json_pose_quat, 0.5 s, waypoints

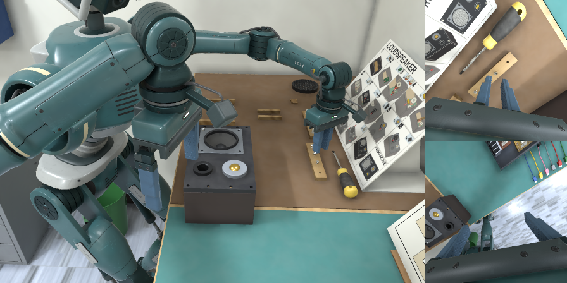R 382 -313 309, 0 0 -100, 0 -100 0, 110. L 556 194 72, 0 -1 -100, -61 -79 0, 20. Base. Camera 591 -676 656, -31 76 -57, 93 38 0
{"right": {"position": [0.382, -0.313, 0.309], "rotation": [0.002, -1.000, 0.000, 0.001], "gripper": 0.110}, "left": {"position": [0.556, 0.194, 0.072], "rotation": [0.003, 0.946, -0.324, 0.002], "gripper": 0.020}, "base": [0.000, 0.000, 0.000]}

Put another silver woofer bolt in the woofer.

{"left": {"position": [0.556, 0.194, 0.027], "rotation": [0.002, 0.946, -0.324, 0.007]}}
